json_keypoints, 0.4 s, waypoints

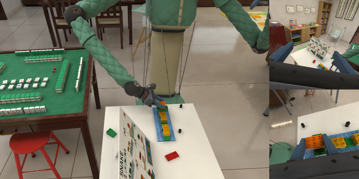R 716 -55 78, -11 81 -58, 99 13 0, 46. L 658 346 603, 78 -61 -15, -63 -77 -11, 110. Camera 1581 -134 852, -78 -7 -62, -9 100 0
{"right": {"points": [729.5, -152.3, 147.1, 683.4, -59.4, 78.1, 749.2, -50.6, 77.9]}, "left": {"points": [564.8, 419.3, 621.0, 616.9, 295.8, 595.5, 698.7, 395.8, 609.7]}}

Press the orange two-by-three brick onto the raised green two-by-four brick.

{"right": {"points": [728.3, -151.7, 136.9, 686.7, -58.9, 67.2, 742.7, -51.4, 66.7]}, "left": {"points": [564.1, 419.4, 621.2, 616.3, 295.9, 595.7, 698.1, 395.9, 610.0]}}
